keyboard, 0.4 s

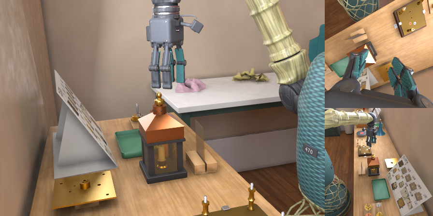R 10 157 779, 0 100 -1, -46 0 -89, 64. Camera 462, -1 28 96, 100 4 0

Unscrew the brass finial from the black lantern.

> a10 f5 w37 e44
